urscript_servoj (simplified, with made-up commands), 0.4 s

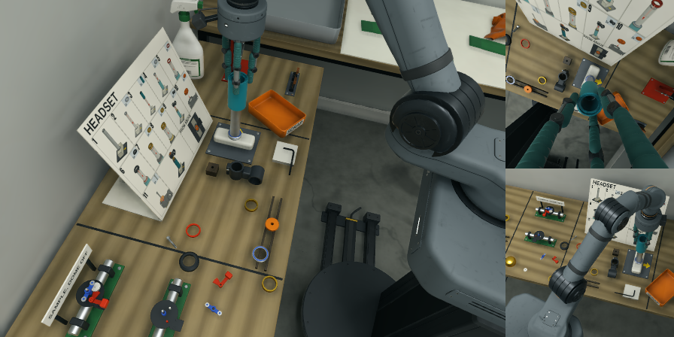R joints -1 20 39 86 -18 65 65, 613 -133 242, -1 0 -100, 98 -20 0, 47. Torso joints 815. Base. Camera 341 475 792, 19 -56 -81, -90 -42 8
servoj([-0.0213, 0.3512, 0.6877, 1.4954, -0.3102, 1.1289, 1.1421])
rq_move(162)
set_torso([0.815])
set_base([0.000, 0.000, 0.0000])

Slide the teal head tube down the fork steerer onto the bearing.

servoj([-0.0481, 0.3873, 0.8002, 1.5504, -0.2479, 0.9240, 1.1955])
rq_move(171)
set_base([0.000, 0.000, -0.0004])
